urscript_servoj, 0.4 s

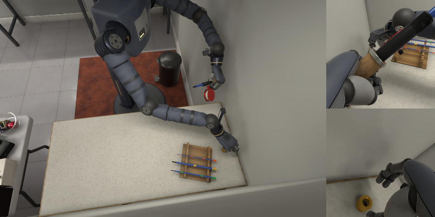R joints 43 22 -26 58 10 -49 31, 744 -330 73, 20 -5 -98, 95 -25 21, 52, tips 15 13 124, 24 80 125, 6 80 125, -10 40 67, -21 39 59. L joints 61 20 -70 87 73 -43 27, 548 -110 198, -23 -51 -83, -78 60 -15, 0, tips 14 -60 112, 21 -41 67, 4 -39 65, -10 -35 63, -20 -30 57. Torso joints 750. Base. Camera 495 -699 1032, -15 42 -90, 93 36 2
servoj([0.7468, 0.3896, -0.4511, 1.0190, 0.1788, -0.8584, 0.5454]) # right
rq_move(117) # right
set_thumb([0.015, 0.013, 0.124]) # right
set_index([0.024, 0.080, 0.125]) # right
set_middle([0.006, 0.080, 0.125]) # right
set_ring([-0.010, 0.040, 0.067]) # right
set_little([-0.021, 0.039, 0.059]) # right
servoj([1.0681, 0.3523, -1.2201, 1.5204, 1.2788, -0.7446, 0.4787]) # left
rq_move(255) # left
set_thumb([0.014, -0.060, 0.112]) # left
set_index([0.021, -0.041, 0.067]) # left
set_middle([0.004, -0.039, 0.065]) # left
set_ring([-0.010, -0.035, 0.063]) # left
set_little([-0.020, -0.030, 0.057]) # left
set_torso([0.750])
set_base([0.000, 0.000, 0.0000])

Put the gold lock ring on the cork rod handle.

servoj([0.7591, 0.3391, -0.4568, 0.8445, 0.1305, -0.7145, 0.5635]) # right
set_index([0.024, 0.080, 0.126]) # right
servoj([1.0680, 0.3538, -1.2197, 1.5239, 1.2776, -0.7436, 0.4807]) # left
set_thumb([0.016, -0.074, 0.102]) # left
set_index([0.021, -0.044, 0.064]) # left
set_middle([0.004, -0.041, 0.059]) # left
set_ring([-0.011, -0.038, 0.059]) # left
set_little([-0.018, -0.030, 0.054]) # left
set_base([0.000, 0.000, 0.0001])
